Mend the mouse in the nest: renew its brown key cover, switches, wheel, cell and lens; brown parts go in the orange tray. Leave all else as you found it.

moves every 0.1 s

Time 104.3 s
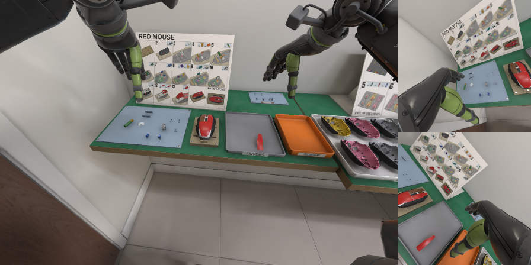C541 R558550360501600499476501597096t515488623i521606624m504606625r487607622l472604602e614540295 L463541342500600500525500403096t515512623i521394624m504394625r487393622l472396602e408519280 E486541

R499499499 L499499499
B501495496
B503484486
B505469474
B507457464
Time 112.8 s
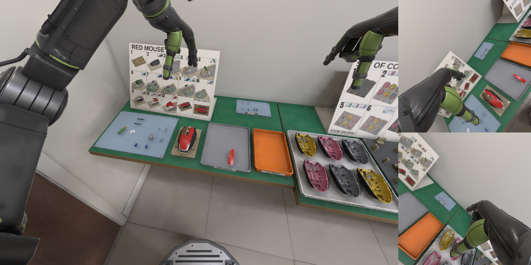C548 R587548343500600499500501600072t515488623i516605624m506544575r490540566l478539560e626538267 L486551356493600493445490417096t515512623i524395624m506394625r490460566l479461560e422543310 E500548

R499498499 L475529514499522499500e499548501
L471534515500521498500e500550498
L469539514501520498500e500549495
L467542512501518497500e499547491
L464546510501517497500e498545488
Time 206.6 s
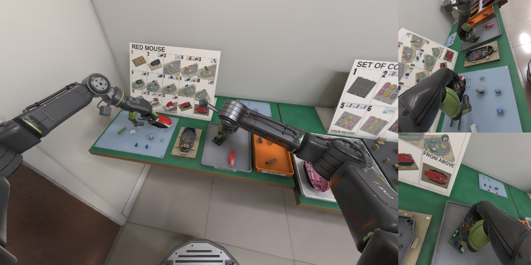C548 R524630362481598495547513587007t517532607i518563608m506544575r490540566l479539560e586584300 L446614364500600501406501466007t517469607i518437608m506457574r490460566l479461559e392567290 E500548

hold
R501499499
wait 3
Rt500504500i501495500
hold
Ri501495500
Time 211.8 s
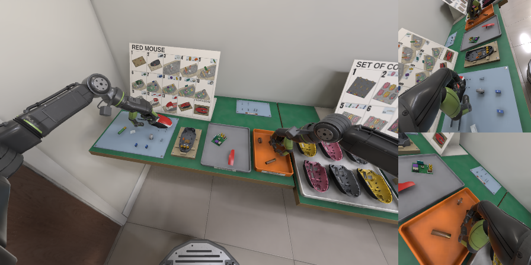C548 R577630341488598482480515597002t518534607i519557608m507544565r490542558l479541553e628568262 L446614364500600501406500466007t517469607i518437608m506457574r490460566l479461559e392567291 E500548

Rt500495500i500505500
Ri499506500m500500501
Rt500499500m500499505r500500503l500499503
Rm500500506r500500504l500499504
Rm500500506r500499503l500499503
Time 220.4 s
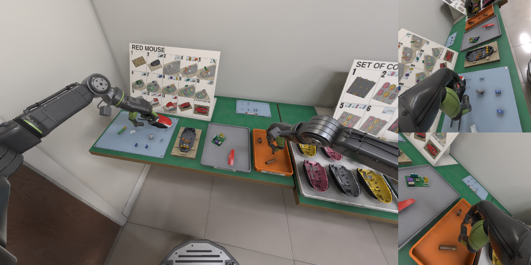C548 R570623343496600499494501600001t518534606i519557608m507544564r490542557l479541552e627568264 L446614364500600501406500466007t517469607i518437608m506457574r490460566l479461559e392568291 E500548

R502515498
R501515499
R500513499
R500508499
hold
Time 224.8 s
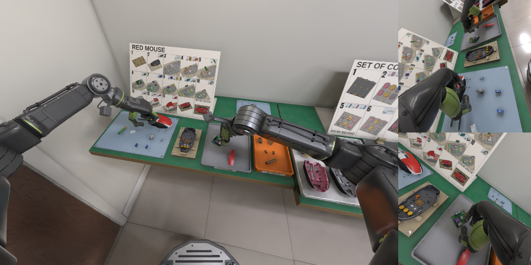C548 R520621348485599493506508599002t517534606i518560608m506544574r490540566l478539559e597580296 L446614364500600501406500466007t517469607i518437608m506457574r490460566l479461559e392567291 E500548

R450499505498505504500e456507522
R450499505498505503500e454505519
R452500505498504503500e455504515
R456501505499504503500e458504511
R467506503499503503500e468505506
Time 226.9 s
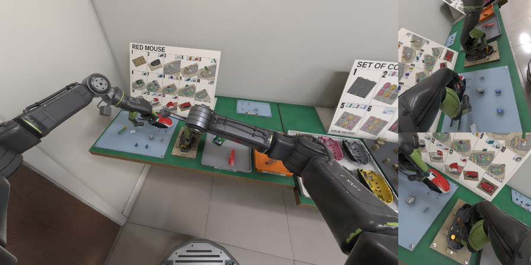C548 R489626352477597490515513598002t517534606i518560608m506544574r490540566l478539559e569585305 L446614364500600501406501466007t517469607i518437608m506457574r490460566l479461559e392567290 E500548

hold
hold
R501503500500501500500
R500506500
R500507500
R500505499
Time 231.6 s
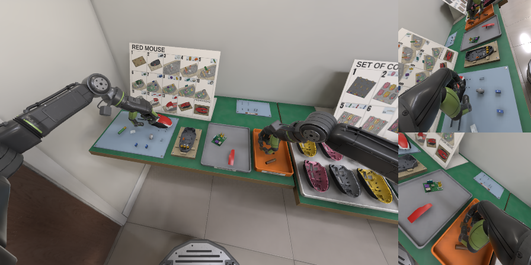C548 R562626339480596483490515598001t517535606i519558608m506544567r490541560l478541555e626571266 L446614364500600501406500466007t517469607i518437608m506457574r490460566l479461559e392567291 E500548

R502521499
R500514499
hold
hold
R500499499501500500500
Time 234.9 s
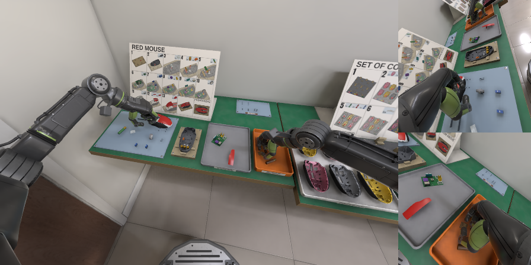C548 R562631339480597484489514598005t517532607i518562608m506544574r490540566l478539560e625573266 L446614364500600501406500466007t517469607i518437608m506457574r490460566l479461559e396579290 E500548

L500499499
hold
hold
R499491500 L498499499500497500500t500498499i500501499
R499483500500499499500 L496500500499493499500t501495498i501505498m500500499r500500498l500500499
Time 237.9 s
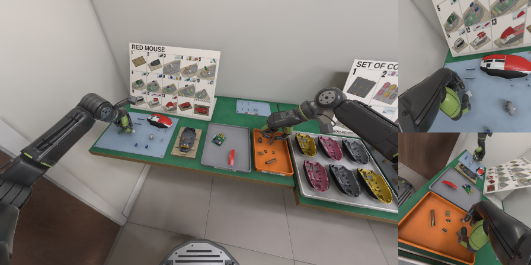C548 R571620348501600499404502526005t517532607i518562608m506544574r490540566l478539560e620572276 L425626368519598495533490406004t517467606i518439608m506457575r490460566l479461559e390587279 E500548

L499503499500499500500
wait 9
L499499499
hold
hold
hold
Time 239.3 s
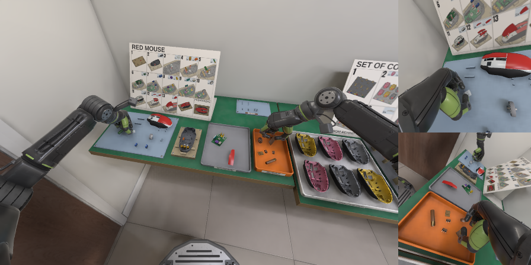C548 R571620348501600498404502527005t517532607i518562608m506544574r490540566l478539560e620572276 L425627368519598496533489406004t517467606i518439608m506457575r490460566l479461559e391587279 E500548

L500502499
L500505498500499500500
L500506498
L500504499
L500502499
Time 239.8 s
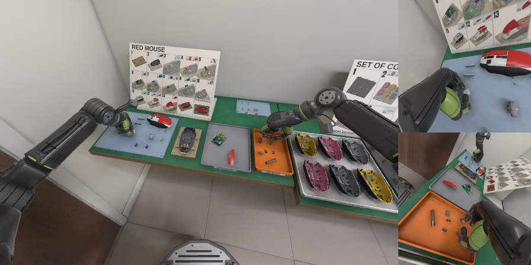C548 R571620348501600498404502527005t517532607i518562608m506544574r490540566l478539560e620572276 L425629368519598496534489407004t517467606i518439608m506457575r490460566l479461559e391588278 E500548

hold
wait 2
Lt500495500i500505500
hold
hold
Lt500502499i500501499
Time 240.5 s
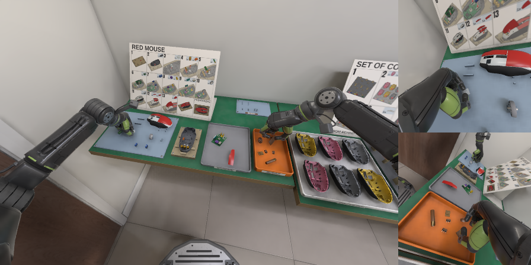C548 R571620348501600498404502527005t517532607i518562608m506544574r490540566l478539560e620572276 L425629368519598496534489407000t517464607i518441608m506457574r490460566l479461559e391589278 E500548

Lt501499498i501503498m500500498r500500498l500500499
Lm500500497r500500497l500500497
Lm500500497l501500497
Lt500497498m500500497r500500497
Lm500500497r500500497l501499498
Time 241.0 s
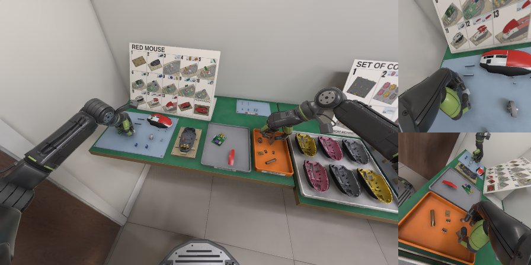C548 R571620348501600498404502527005t517532607i518562608m506544574r490540566l478539560e620572276 L425629368519598496534489407001t518465606i519442607m506457571r490460563l479461556e391589278 E500548

Lm500500497
Lt500497499i500503499m500500497r500499498l500499498
L500493499
L500484499e498492504
L501480499m500499499r500499498
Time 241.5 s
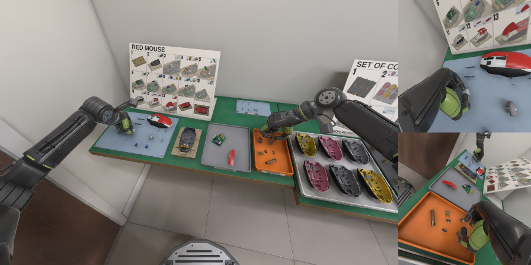C548 R571620348501600498404502527005t517532607i518562608m506544574r490540566l478539560e620572276 L425626368519598496534490407001t517465606i518442608m507457567r490459560l479460554e390587279 E500548

L502484498500501500500
L504488498
L506491498500502500500
L512493497500503500500
L519495495500504500500
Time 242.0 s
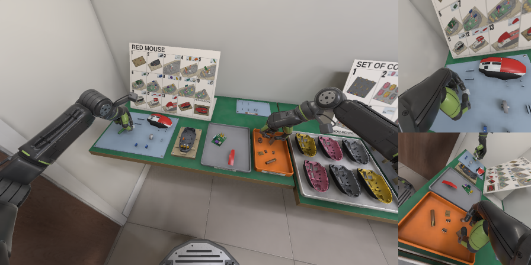C548 R571620348501600498404502527005t517532607i518562608m506544574r490540566l478539560e620572276 L428621367518598495531490406001t517465606i518442608m507456567r490458559l479460554e390585280 E500548

L529496492500507500500
L540498489500509500500
L548499487500511500500
L550499487500512500500
L550499487501512500500e517504513
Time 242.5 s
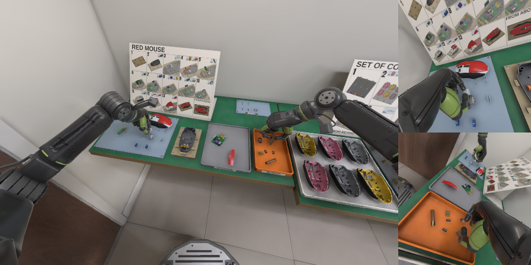C548 R571620348501600498404502527005t517532607i518562608m506544574r490540566l478539560e620572276 L450620362517598492515490402001t517465606i518442608m507456567r490458559l479460554e397589285 E500548

L549499487501512500500
L549499487500512500500
L549499487500512500500
L548500487500511500500
L545501488500510500500
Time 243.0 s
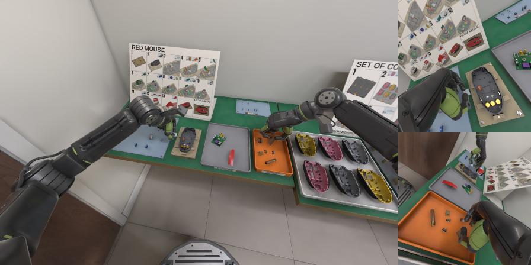C548 R571620348501600498404502527005t517532607i518562608m506544574r490540566l478539560e620572276 L476621356514598489494490401001t517465606i518442608m507456567r490458559l479460554e408592292 E500548

L534503491501508500500
L518505494501505500500
L506507497
L500509498
L499507499
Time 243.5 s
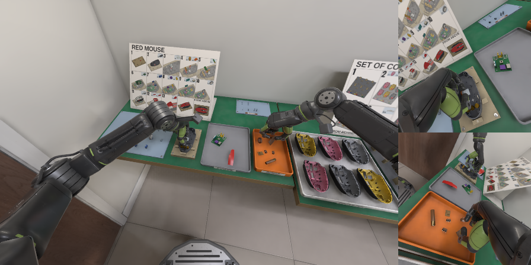C548 R571620348501600498404502527005t517532607i518562608m506544574r490540566l478539560e620572276 L486624353513599489485491402001t517465606i518442608m507456567r490458559l479460554e414594293 E500548

L499503499
hold
hold
hold
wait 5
L500502500
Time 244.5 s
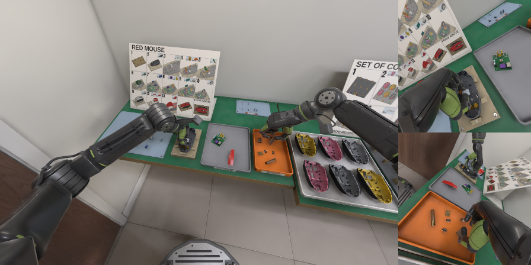C548 R571620348501600498404502527005t517532607i518562608m506544574r490540566l478539560e620572276 L486625353513599489486491401001t517465606i518442608m507456567r490458559l479460554e414594293 E500548

L500504500500499500500
L500504499
L499502499
L499501499
hold
hold
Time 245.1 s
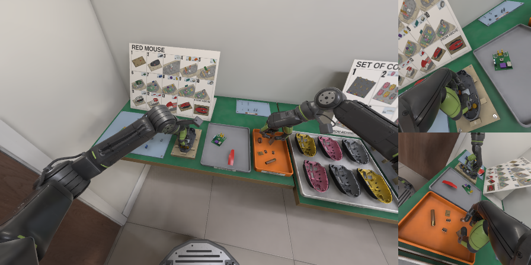C548 R571620348501600499404502527005t517532607i518562608m506544574r490540566l478539560e620572276 L486627353513599489486491401001t517465606i518443608m507456567r490458559l479460554e414595293 E500548

Lt500498499i500501499
Lt500501500i500499500
Lt500502500i500498500
Lt500503500i500497500
Lt500502500
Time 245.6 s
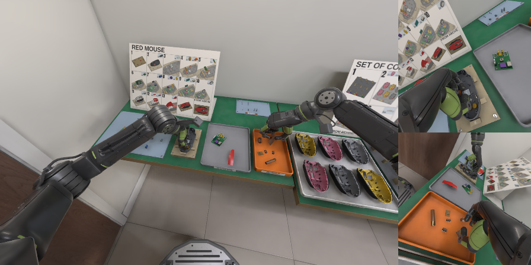C548 R571620349501600499404502527005t517532607i518562608m506544574r490540566l478539560e620572276 L486627353513599489486491401004t517467606i519442607m507456567r490458559l479460554e414595293 E500548

hold
Li499498501
Li499498501
Lt500501501i499497502
hold
hold
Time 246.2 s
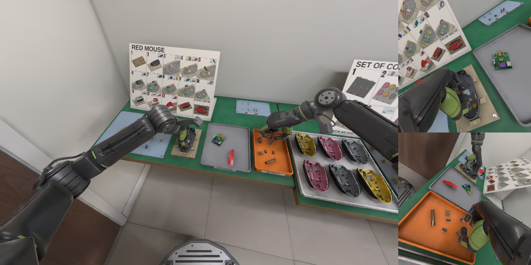C548 R571620349501600499404502527005t517532607i518562608m506544574r490540566l478539560e620572276 L486627353513599489486491401004t517468606i518441608m507456567r490458559l479460554e414595293 E500548

L499493500t499514501i497483500m500500502r500500502l500500502
L499486500t497520500i496475499m500499503r500500503l500500503
L499485500t497516500i497479499m500500505r500500504
L499488499t499506499i499494499m500501505
L497491499t501500500i500503500m500501504r500500502l500500502
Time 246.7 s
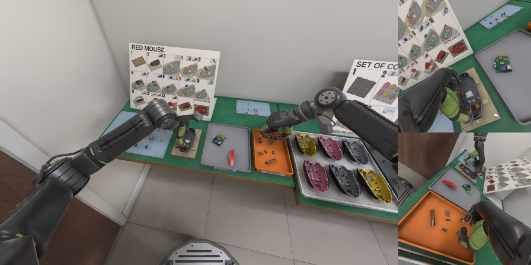C548 R571620348501600498404502527005t517532607i518562608m506544574r490540566l478539560e620572276 L486622353513599489487491401032t515485607i516419607m507456572r490459563l478460557e414593294 E500548

L493493500501501500500m500501503r500500502
L483496503501503501500
L472497506501504501500i500501500r500500502l500501501e480492494
L461498508502505501500r500501501e473490490
L453498509503506502500e469490485
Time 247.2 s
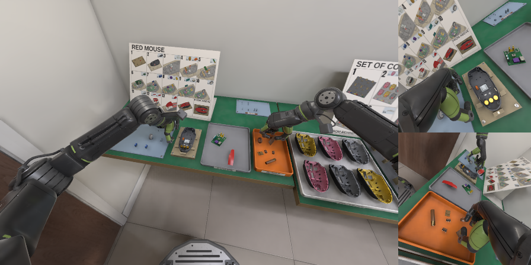C548 R571620348501600498404502527005t517532607i518562608m506544574r490540566l478539560e620572276 L472620356510599491480493402030t516484607i516422607m507457574r490459565l478461559e406590291 E500548

L449499510503506502500r500501501l501500501e470490483
L448499511503506502500l501500501
L448499511503507502500
L448499510503507503500
L448500510503507503500
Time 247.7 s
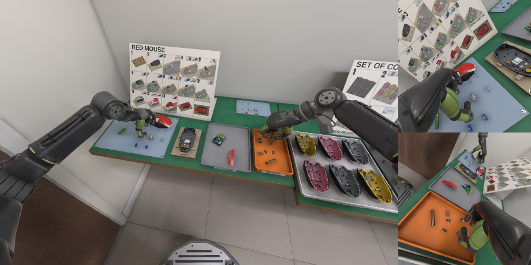C548 R571620348501600499404502527005t517532607i518562608m506544574r490540566l478539560e620572276 L445620362504600495468497405030t516484607i516422607m507457574r490460566l479461560e392585282 E500548

L449499511503506502500
L449499511503506502500
L449499510503507503500
L452501509503507503500
L458503508503505502500
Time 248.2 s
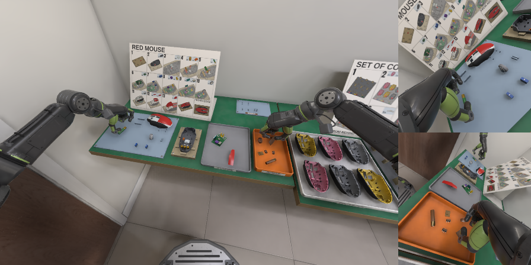C548 R572620348501600499404502527005t517532607i518562608m506544574r490540566l478539560e620572276 L418621368500600500457500410030t516484607i516422607m507457574r490460566l479461560e385580276 E500548

L473510505502503501500
L488514502
L497510500
hold
hold
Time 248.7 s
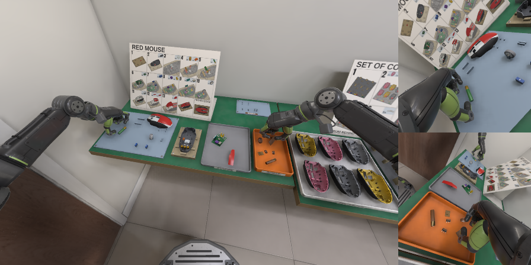C548 R571620348501600498404502527005t517532607i518562608m506544574r490540566l478539560e620572276 L413625370499600501455500410030t516484607i516422607m507457574r490460566l479461560e385581275 E500548

hold
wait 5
L502502499
L503505498500499501500
L502506498
L501505499
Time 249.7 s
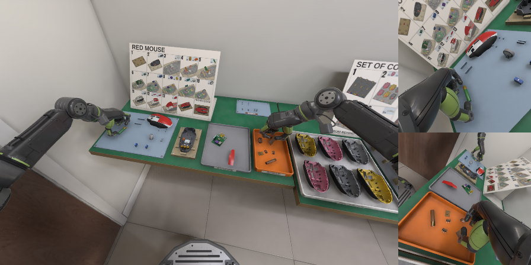C548 R571620348501600498404502527005t517532607i518562608m506544574r490540566l478539560e620572276 L414627369498600501456500410030t516484607i516422607m507457574r490460566l479461560e385582275 E500548

hold
hold
hold
Lt501495499i501505500
hold
Lt501494499i501505500
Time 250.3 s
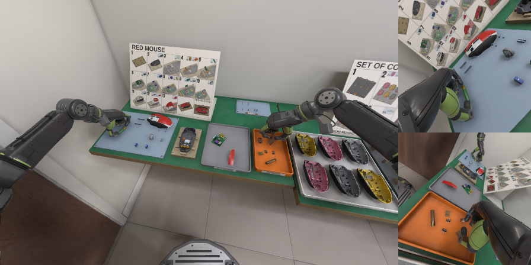C548 R571620348501600498404502527005t517532607i518562608m506544574r490540566l478539560e620572276 L414628369498600501456500410024t517481606i517426607m507457574r490460566l479461560e385582275 E500548

Li500505500
Lt499500500i500501500
Lt499498500i500504499m500500497r500500497l500500498
Lt500497499
Lt501496499i501504499m500500497l501500497
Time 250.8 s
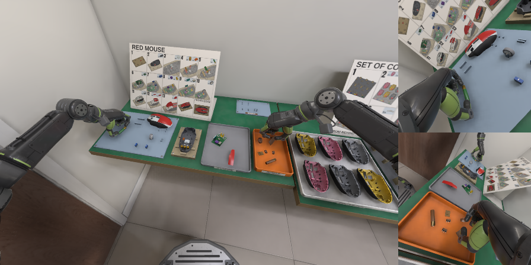C548 R571620348501600498404502527005t517532607i518562608m506544574r490540566l478539560e620572276 L414628369498600501456500410024t516480607i517427608m507457572r490460564l479461558e385582275 E500548

Lt501495499i501505499m500500497r500500497l501500497
Lm500500497
Lm500500497r500500497l500500498
L500494499m500500497r499500497l500500498
L501483499500501500500
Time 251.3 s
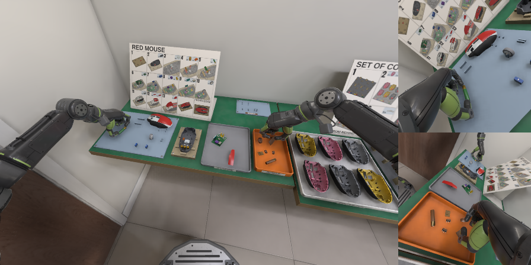C548 R571620348501600498404502527005t517532607i518562608m506544574r490540566l478539560e620572276 L414627369498600500456500410024t517480607i517427608m507457568r491460560l479461555e385582275 E500548

L504477498500502500500m500500497r500499498l500499498
L507481497500504500500
L512488495500506500500
L518493494500509500500m500499499r499499499l500499499
L525496492500513500500e503499505
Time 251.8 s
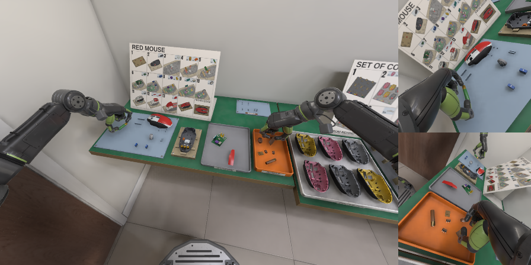C548 R571620348501600499404502527005t517532607i518562608m506544574r490540566l478539560e620572276 L419620368498600501448500415024t517480607i517427608m507456565r490459558l479459553e385580277 E500548

L532498490500517499500
L535499489500518499500
L537499488500519500500
L536499488500519500500
L536499488500519500500
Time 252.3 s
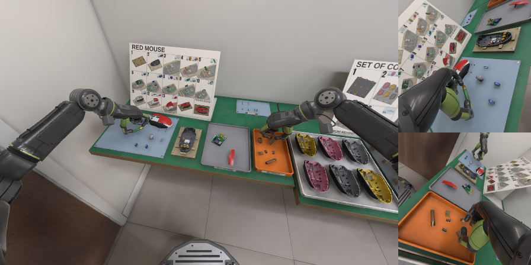C548 R571620348501600498404502527005t517532607i518562608m506544574r490540566l478539560e620572276 L437620363499600501423500436024t517480607i517427608m507456564r490459558l478459552e389582281 E500548

L536499488500518500500
L536499488500518500500
L536499488500519500500
L536499488500519499500
L535499489500518499500
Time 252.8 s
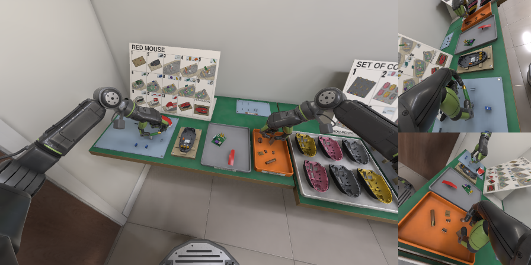C548 R571620348501600498404502527005t517532607i518562608m506544574r490540566l478539560e620572276 L457620357499600502406500466024t517480607i517427608m507456564r490459558l478459552e396584287 E500548

L535499489499518500500
L536499488500519500500
L536499488500519500500e522499516
L535499488500518500500
L534499488500518500500
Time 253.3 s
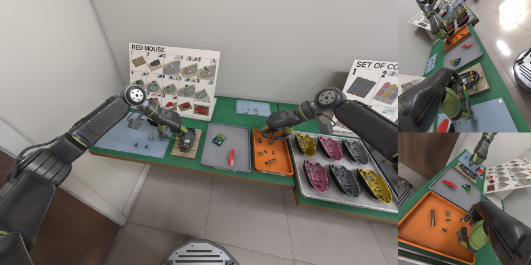C548 R571620348501600499404502527005t517532607i518562608m506544574r490540566l478539560e620572276 L476620351499600501400499500024t517480607i517427608m507456564r490459558l478459552e408585296 E500548

L529500490500515500500
L519500493500510500500
L510502496500506499500
L504505498500503499500
L501506498
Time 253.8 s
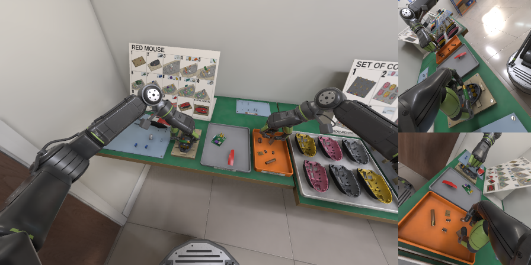C548 R571620348501600498404502527005t517532607i518562608m506544574r490540566l478539560e620572276 L486622348500600501402500518024t517480607i517427608m507456564r490459558l478459552e415586299 E500548

hold
hold
hold
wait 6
L500500499500499500500
L500501499500498500500
